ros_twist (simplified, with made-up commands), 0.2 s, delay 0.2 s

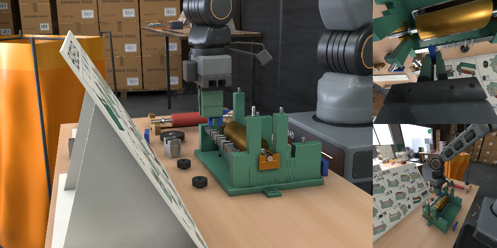R 444 146 112, -1 0 -100, 2 100 0, 9. Base. Camera 675 927 297, -22 -94 -25, -97 23 -3

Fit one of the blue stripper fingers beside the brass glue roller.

twist: {linear: {x: 0.000, y: 0.000, z: 0.000}, angular: {x: 0.00, y: 0.00, z: 0.00}}
gripper: {position: 0.000}
cmd_vel: {linear: {x: 0.000, y: 0.000}, angular: {z: 0.00}}
